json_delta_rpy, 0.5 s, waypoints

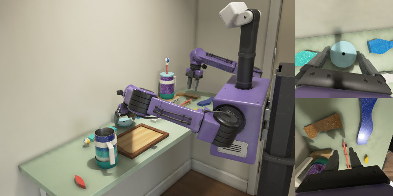R 418 -469 96, 10 8 -99, -97 22 -8, 34. L 636 -17 32, 45 -28 -85, -53 -85 0, 94. Base. Camera -101 1101 659, 44 -82 -36, -89 -46 -3

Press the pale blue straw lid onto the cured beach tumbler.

{"right": {"position": {"x": 0.2, "y": 0.0, "z": -0.1}, "grip": 0.37}, "left": {"position": {"x": 6.7, "y": -3.9, "z": -12.9}, "rotation": {"roll": -0.1, "pitch": -0.2, "yaw": 0.0}}}
